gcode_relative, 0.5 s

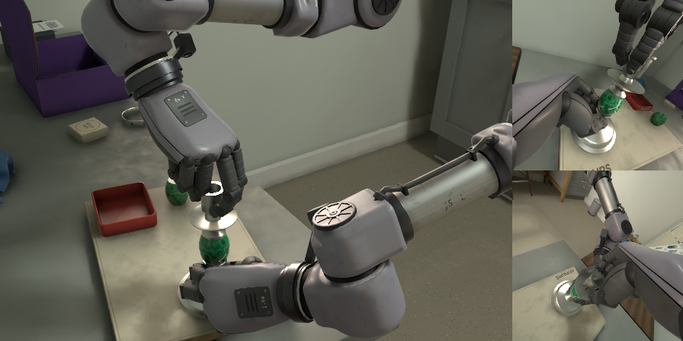R 589 -121 169, 0 0 -100, -29 96 0, 25, tips 14 27 124, 22 69 126, 5 65 125, -12 42 57, -27 38 52. L 590 -117 58, -18 -85 -50, -97 22 -3, 16, tips 15 -29 124, 21 -57 125, 5 -63 126, -12 -43 56, -28 -40 51. Base. Camera 870 392 562, -48 -71 -52, -83 56 0

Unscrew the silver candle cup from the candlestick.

T1 G91 G1 X-0.8 Y-0.6 Z0.1 A-0.3 B0.0 C-54.8 S21.9
T1 M100 (thumb) 1.2 2.7 0.0
T1 M100 (index) 0.2 -2.6 0.0
T1 M100 (middle) 0.0 -1.4 1.0
T1 M100 (ring) 0.1 -1.9 10.0
T1 M100 (little) 0.2 -0.9 7.0
T2 G91 G1 X0.0 Y0.0 Z0.0 A0.0 B0.0 C0.0 S0.8
